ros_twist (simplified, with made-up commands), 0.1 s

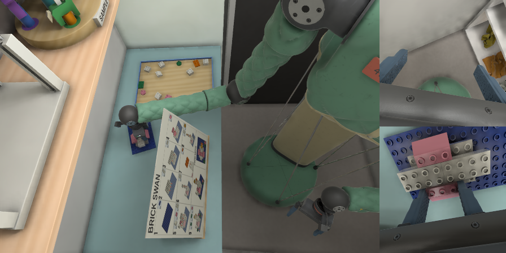R 485 -673 51, 0 1 -100, -59 -81 -1, 46. L 362 144 -11, 50 0 -86, 0 -100 0, 110. Base. Camera 595 -147 1049, -26 -33 -91, -62 77 -11

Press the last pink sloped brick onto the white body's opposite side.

right_twist: {linear: {x: -0.003, y: 0.004, z: -0.013}, angular: {x: 0.00, y: 0.00, z: 0.00}}
right_gripper: {position: 0.036}
left_twist: {linear: {x: 0.000, y: 0.000, z: 0.000}, angular: {x: 0.00, y: 0.00, z: 0.00}}
left_gripper: {position: 0.110}
cmd_vel: {linear: {x: 0.000, y: 0.000}, angular: {z: 0.00}}
